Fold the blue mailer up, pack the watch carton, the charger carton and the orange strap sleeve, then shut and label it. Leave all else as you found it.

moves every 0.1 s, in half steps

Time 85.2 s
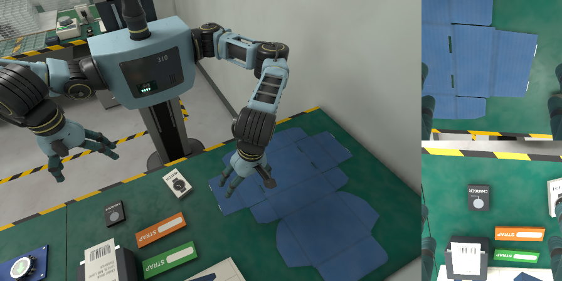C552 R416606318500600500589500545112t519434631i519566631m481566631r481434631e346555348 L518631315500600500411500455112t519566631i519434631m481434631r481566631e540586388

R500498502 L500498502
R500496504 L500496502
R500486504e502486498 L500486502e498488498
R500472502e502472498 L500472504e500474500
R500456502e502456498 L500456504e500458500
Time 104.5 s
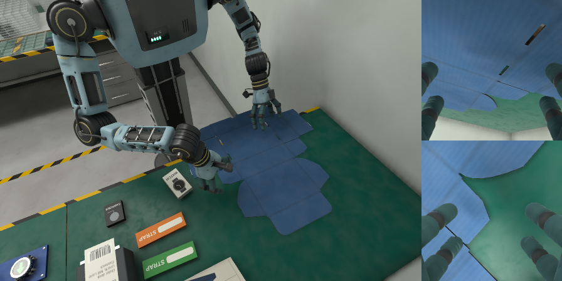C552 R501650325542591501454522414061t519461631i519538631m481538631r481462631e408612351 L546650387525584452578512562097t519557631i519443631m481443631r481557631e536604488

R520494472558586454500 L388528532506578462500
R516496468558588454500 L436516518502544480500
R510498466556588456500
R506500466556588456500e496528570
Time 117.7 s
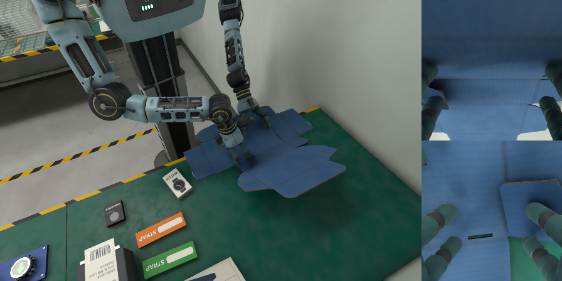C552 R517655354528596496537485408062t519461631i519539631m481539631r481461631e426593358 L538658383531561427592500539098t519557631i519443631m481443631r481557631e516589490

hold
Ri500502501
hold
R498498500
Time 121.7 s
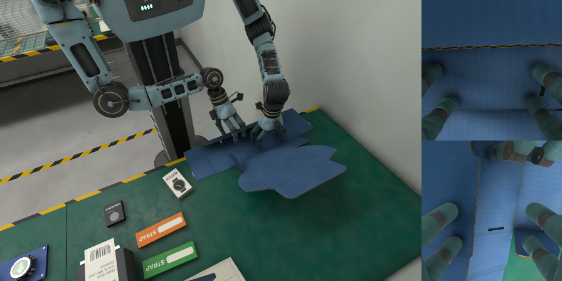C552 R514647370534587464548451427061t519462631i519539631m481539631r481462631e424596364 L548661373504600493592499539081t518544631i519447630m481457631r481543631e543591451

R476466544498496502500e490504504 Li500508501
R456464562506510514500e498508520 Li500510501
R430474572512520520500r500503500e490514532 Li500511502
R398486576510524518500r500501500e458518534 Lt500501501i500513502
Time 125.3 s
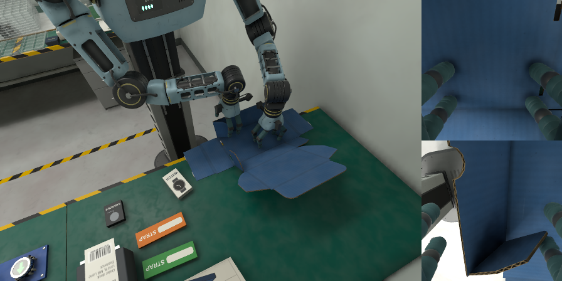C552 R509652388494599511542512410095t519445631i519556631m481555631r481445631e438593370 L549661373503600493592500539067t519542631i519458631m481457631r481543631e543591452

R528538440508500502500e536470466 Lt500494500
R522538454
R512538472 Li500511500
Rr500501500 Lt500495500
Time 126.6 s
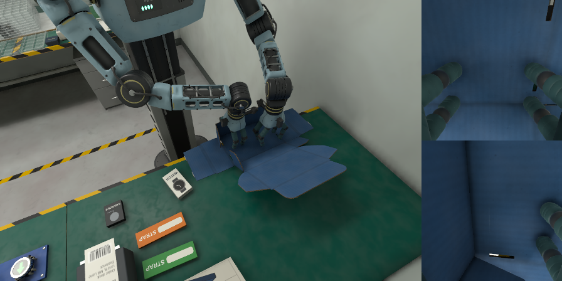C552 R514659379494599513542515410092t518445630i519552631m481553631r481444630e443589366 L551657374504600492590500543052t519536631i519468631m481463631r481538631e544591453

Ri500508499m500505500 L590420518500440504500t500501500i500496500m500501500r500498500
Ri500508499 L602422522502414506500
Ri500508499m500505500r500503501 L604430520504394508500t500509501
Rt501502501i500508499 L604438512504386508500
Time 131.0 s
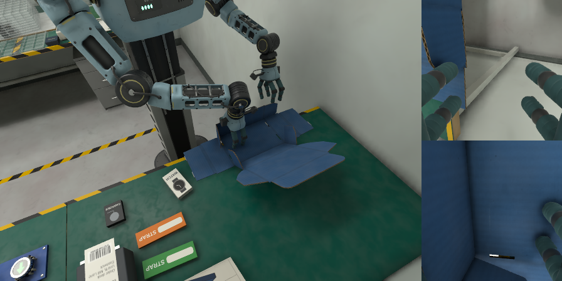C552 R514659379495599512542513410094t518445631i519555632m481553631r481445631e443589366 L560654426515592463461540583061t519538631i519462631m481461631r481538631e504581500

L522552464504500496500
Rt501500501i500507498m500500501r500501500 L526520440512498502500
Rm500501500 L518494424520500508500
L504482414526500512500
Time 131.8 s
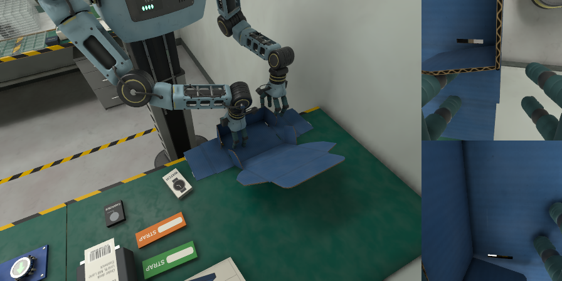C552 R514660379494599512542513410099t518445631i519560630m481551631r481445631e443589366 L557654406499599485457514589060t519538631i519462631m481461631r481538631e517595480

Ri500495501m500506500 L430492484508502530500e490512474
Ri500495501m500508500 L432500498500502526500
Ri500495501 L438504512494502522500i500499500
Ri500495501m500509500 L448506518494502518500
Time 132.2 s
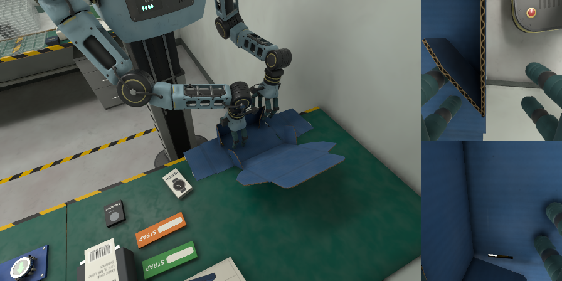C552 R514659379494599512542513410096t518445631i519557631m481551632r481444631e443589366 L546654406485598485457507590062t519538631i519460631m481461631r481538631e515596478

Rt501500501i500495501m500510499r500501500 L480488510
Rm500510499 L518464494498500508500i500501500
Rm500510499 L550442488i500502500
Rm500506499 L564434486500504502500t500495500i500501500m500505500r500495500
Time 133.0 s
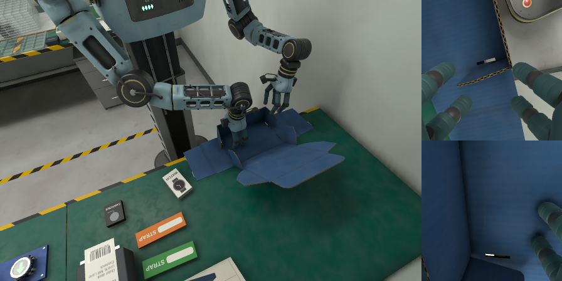C552 R515659378494599512542513410084t519449632i519550632m481547632r481453633e443589366 L556642399483598489491509599050t519525631i519459631m481474631r481526631e529594473

R498518494t499504500r500505500 L528484426500608480500t500496500i500504500m500503500r500497500
R498518496t500504499i500493500m500494500r500505499 L528484426498610480500i500512500m500503500r500498500e576478430
R496518496t500505499i500492500m500494500r500505499 L528484426498610480500i500512499e564476430
R498518496m500494500r500505499 L528484426498610480500t500493498i500512498m500510497r500490497e556474430
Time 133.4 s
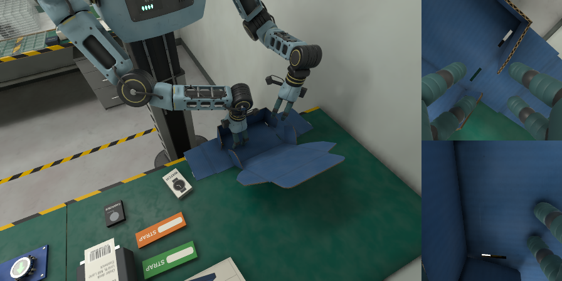C552 R515660377494599512542513410076t519454631i519546631m481544631r481456631e444588366 L561639387490599498552507585035t519523631i519472631m481477631r481523631e542591462

Rt500503500 L528484426498610480500t499500500i500503500m500501500r500499500e552472434
L526486428498606480500t500499500i500501500m500501500r500499500e544472438
L520488446498580486500t500504501i500502501m500496502r500504502
Lm500497501
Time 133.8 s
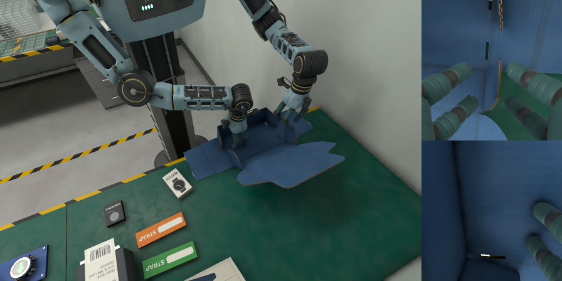C552 R515660377494599512542513410075t519454631i519546631m481543631r481456631e444588366 L565637377499600501589500546030t519522631i519475631m481479631r481522631e550587452

hold
Rt500500501i500496501m500498501r500502501 Lr500501500
Rt500499501i500498501m500500501r500500501
Ri500499501m500501501r500499501 L500502498
Rt500499500i500500501m500502501r500499501
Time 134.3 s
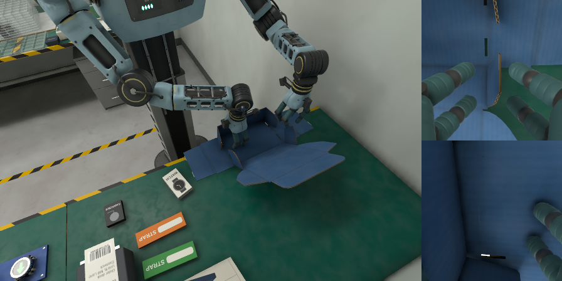C552 R515660377494599512542513410078t519452631i519546631m481543631r481453631e444588366 L565637376500600500590500543030t519523631i519477631m481477631r481523631e551586451

Rt500501500i500499501m500500501r500501501
Rt500505500i500493501m500495501r500507501 L502504496
hold
hold
Ri500494501 L502502496
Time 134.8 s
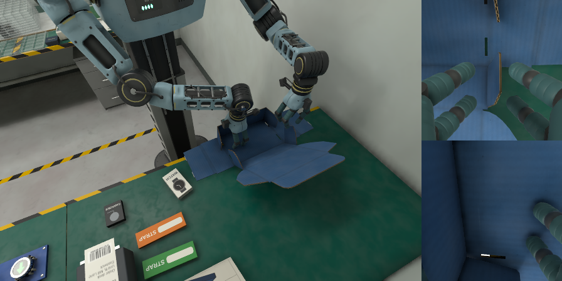C552 R515660377494599512542513410075t519454631i519546631m481543631r481455631e444588366 L565637376500600500590500543030t519523631i519477631m481477631r481523631e551586450

Rt500501501i500495501m500497501r500504501
Rt500499500i500497500m500499500r500502500
Ri500499500m500501500r500500501
Rt500498500i500500501m500502500r500499500 L502508496t500495500i500505500m500505500r500495500
Ri500501501m500503500r500499500 L506532486504500502500
Rr500499500 L512556476506500502500t500495500i500505500m500505500r500495500
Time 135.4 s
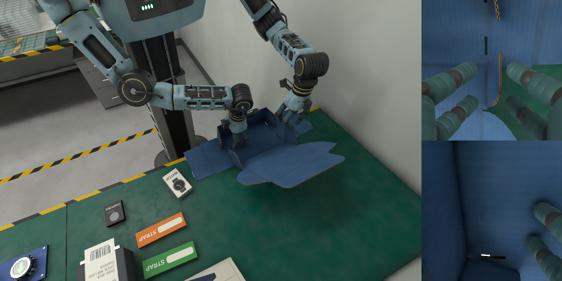C552 R515660377494599512542514410079t519451631i519546631m481543631r481452631e444588366 L565639375500600500590500543024t519520631i519480631m481480631r481520631e550586449

Rm500502501r500501500 L512570474508500504500t500495500i500505500m500505500r500495500
Rt500504501i500496501m500498501r500506501 L508568482508500504500t500495500i500505500m500505500r500495500
Rt500505501i500494501m500495501r500509501 L504548490506500502500t500495500i500505500m500505500r500495500
Ri500494501 L502526496t500501500i500505500m500505500r500495500
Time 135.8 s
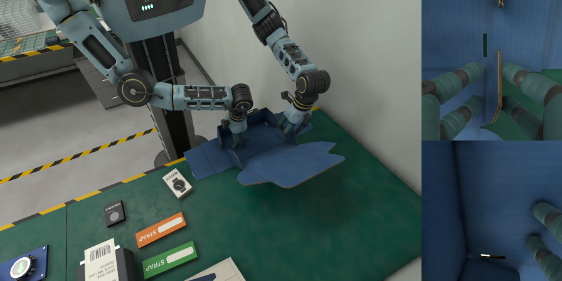C552 R515660377494599512542514410078t519452631i519546631m481543631r481453631e444588366 L567649372497600505590500543013t519514631i519485631m481485631r481515631e549587442

Rt500504500 Lt500502500i500505500m500505500r500495500
Rt500503500i500495501m500497501r500504501 Li500505500m500505500r500495500
Rt500501500i500497501m500499501r500501501 Li500505500m500505500r500495500
Rt500499500i500499500m500500501r500500501 L500502502496500498500i500505500m500505500r500495500
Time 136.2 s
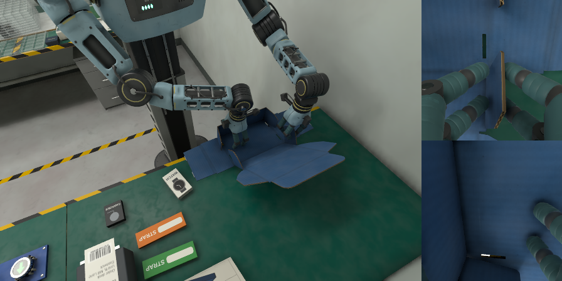C552 R515660377494599512542514410076t519454631i519546631m481543631r481455631e444588366 L567650372498600505590500543009t519516631i519491631m481491631r481510631e548587442

Rt500498500m500501500r500499500 L496504510482500492500i500505500m500505500r500495500
Ri500500501m500502500r500499500 L492506520466500484500t500497499i500503498m500504498r500496498
Rt500499500i500501501m500503500 L488508528454500478500t500493497i500507496m500509495r500491495
L486510530452500478500t500492497i500508495m500511494r500489494
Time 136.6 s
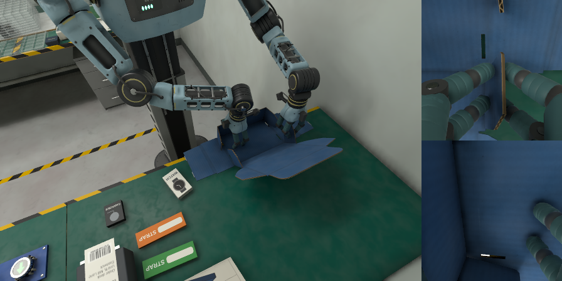C552 R515660377494599512542514410079t519451631i519546631m481543631r481451631e444588366 L566651374505599491590500543002t519514631i519496630m481492631r481508631e548588453

Ri500500501m500502501 L490506520464500484500t500497498i500501498m500505496r500495496
Rt500502501i500498501m500500501r500504501 L494504510t500503500i500491501m500495499r500506499
Rt500503501i500497501m500499501r500505501 Lt500507501i500485502m500489500r500512500
Rm500498501r500506501 Lt500507502i500485502m500489501r500513501
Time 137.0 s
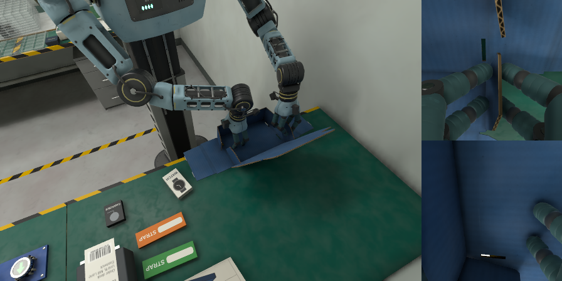C552 R515660377494599512542514410079t519451631i519546631m481543631r481452631e444588366 L565652376512596475590500543008t519515630i519490630m481488630r481511630e546588464

Rt500505500i500494501m500496501r500507500 Lr500509501
Rr500507500 Li500495501r500504501
Lm500499500
Rt500501501i500495501m500497501r500503501
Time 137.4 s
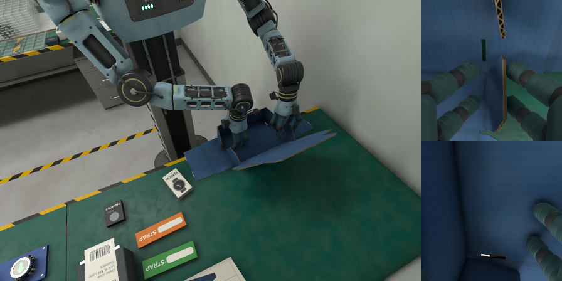C552 R515660377494599512542514410076t519454631i519546631m481543631r481455631e444588366 L565651376512596475590500543023t519520631i519480631m481481631r481520631e546588464

Rt500499501i500497501m500499501r500501501
Ri500499501m500501501r500499501 L498502504504500502500
Rt500499500i500500501m500502500r500499500 L488506526520500510500
Rt500501500i500498501m500500501r500501500 L478510546536500518500
Rt500504500i500493501m500495500r500507500 L476510550542500520500
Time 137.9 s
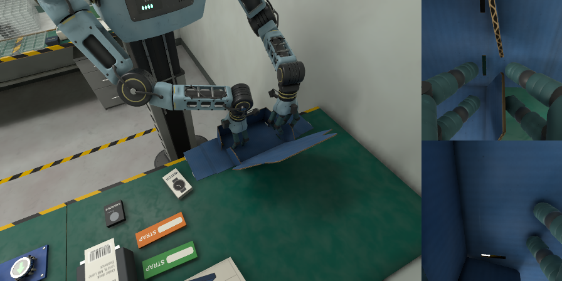C552 R515660377494599512542514410078t519452631i519546631m481543631r481453631e444588366 L562652381506599486590500543023t519520631i519480631m481481631r481520631e546588464

L480508542538500518500
L488504526
Ri500495501m500497501r500504501
Rt500501501i500497501m500499501r500502501
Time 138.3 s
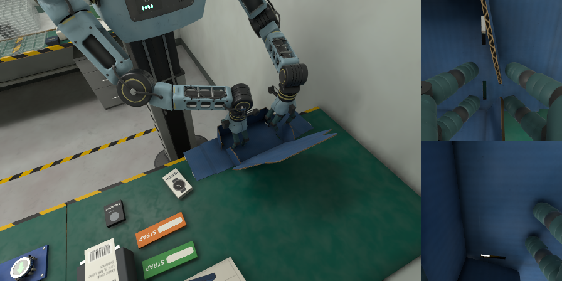C552 R515660377495599512542513410076t519454631i519546631m481542631r481455631e444588366 L560653386500600499590500543023t519520631i519480631m481481631r481520631e547588461

Rt500500501i500499501m500501501r500500501
Rt500499500i500500501m500502500r500499500
Rt500499499i500501500m500503500r500498500 Lt500498500i500502500m500501500r500499500
Rt500501500i500498501m500501501r500501501 L500500498t500494500i500506500m500505500r500495500
Ri500497501m500500501r500503501 L498498498
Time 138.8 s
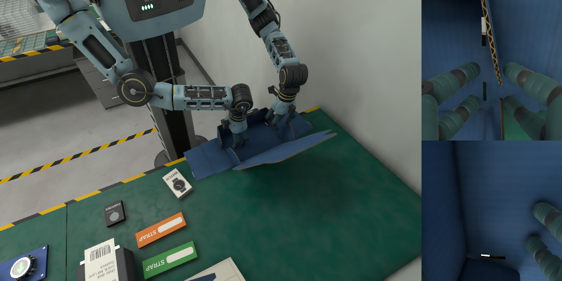C552 R515660377494599512542514410078t519452631i519546631m481542631r481452631e444588366 L560653386500600499590500543017t519517631i519483631m481483631r481518631e547588461

Ri500499501m500502501r500503501 Lt500494500i500506500m500505500r500495500
Rt500500501i500500501m500503500r500502500 L498498498i500506500m500505500r500495500
Lt500499500i500506500m500505500r500495500
Rt500501500i500499500m500501500r500503500 Lt500500499i500506500m500505500r500494500
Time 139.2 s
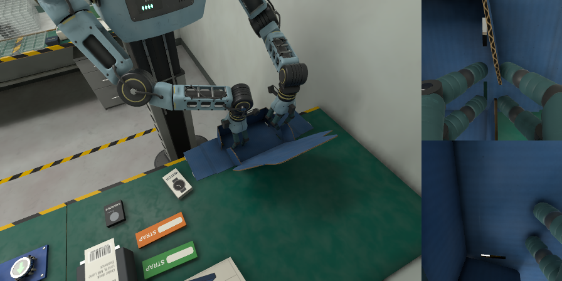C552 R515660377494599512542514410079t519450631i519546631m481542631r481453631e444588366 L560653386500600499590500543009t519515632i519490631m481488631r481512631e547588461

Rt500505500i500494501m500497501r500507501 Li500506500m500505500r500494500
Rt500506500m500496501 Li500506500m500505500r500494500
Lm500505500r500494500
Lt500496499i500504498m500504498r500496498
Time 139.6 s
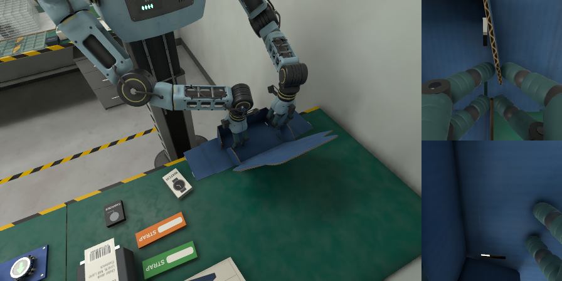C552 R515660377494599512542514410076t519454631i519546631m481542631r481455631e444588366 L560652386500600499590500543004t519515631i519495632m481492632r481508632e547588461

Rt500501501i500496501m500499501r500503501 L494506496498500498500t500492497i500509495m500510495r500490495
Rt500499501i500498501m500500501r500501501 L484510494494500496500t500488495i500514491m500516491r500484490
Rt500498500i500499500m500502500r500499500 L476520494484498492500t500488495i500514492m500517491r500482490
Ri500500501m500503500 L472534498472498486500i500512494r500483491e472510552
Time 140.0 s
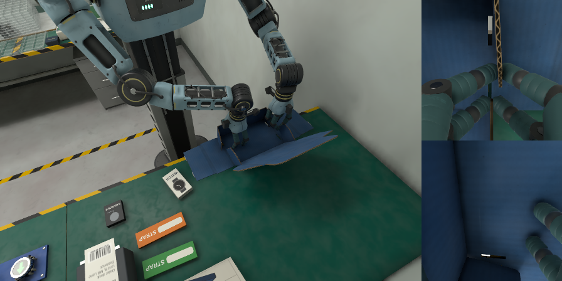C552 R515660377494599512542514410078t519452631i519546631m481543631r481453631e444588366 L558653385503600494590499543000t519513630i519500628m481493630r481507631e547588462

Rt500501500i500498501m500500501r500502500 L474548506462500484500i500510495e464506572
Rt500503500i500496501m500499500r500505500 L480558512456500480500
Rt500505500i500493500m500496500r500507500 L486552510462500484500i500510494
Ri500494500m500497500r500505500 L490538504474500490500
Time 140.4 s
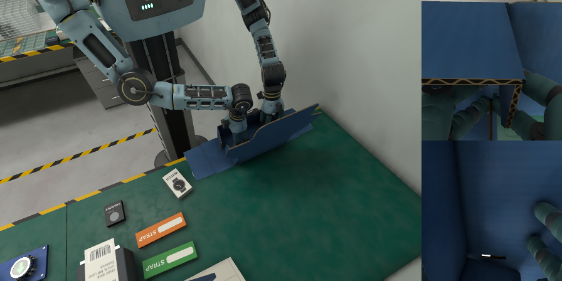C552 R515660377494599512542514410076t519454631i519546630m481543631r481456631e444588366 L556660387514595473590499543000t518515630i519501628m481493630r481507630e541588474

Rt500502500i500495500m500498500r500502500
Ri500496501m500499501
Rt500499500i500497501m500500501r500500501
Ri500498501
R496512498r500500501
R492490504t500501500i500499500m500500501r500501500
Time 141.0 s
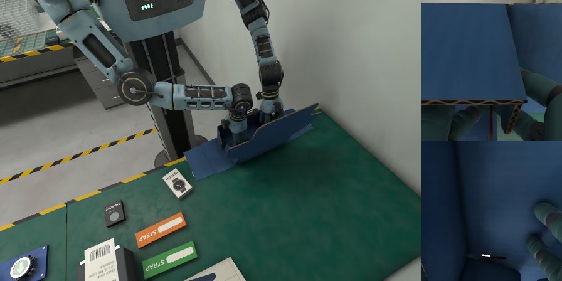C552 R515660377494599513542514410077t519454631i519547630m481543631r481454631e445588366 L556660387516594471590498543000t518515630i519501627m481493630r481507630e541588476

R488462512502498502500t500499500i500501500m500501500r500500499
R480426524492500496500t500497500i500504499m500503499r500497499
R468400528478500490500t500506500i500493501m500495500r500505500
R440392520470500486500t500506500i500493501
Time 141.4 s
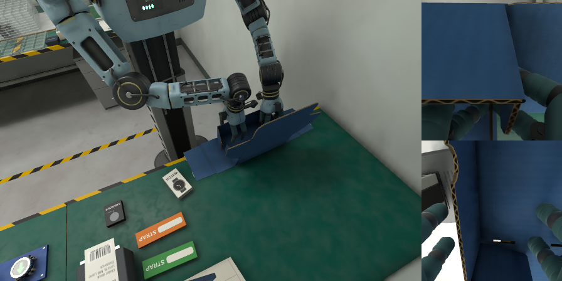C552 R513650380496600509543509410078t519453631i519548630m481545631r481454631e439590364 L556660387516594471590498543000t518514630i519501628m481493630r481507630e541588476

R412400506466500484500e414520462
R384418490456500480500t500501500i500498500m500498500r500501500e396516454
R368442478446502476500t500507500i500490500m500490500r500510500e384508452
R360470468440502474500t500502500i500498500m500498500r500502500
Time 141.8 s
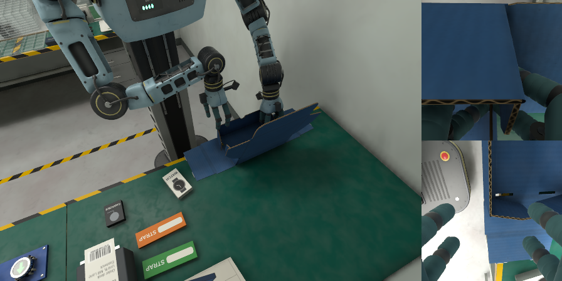C552 R497636379508599485542483411064t519460631i519540631m481538631r481460631e423593358 L556660387516594471590498543000t518514630i519501628m481493630r481507630e541588476

R360492464436502472500t500507499i500490499m500490499r500510499
R364516462436502472500t500499500i500502500m500504500r500498500
R374536462438502472500m500504500e392482478
R394564464446502476500e414484488
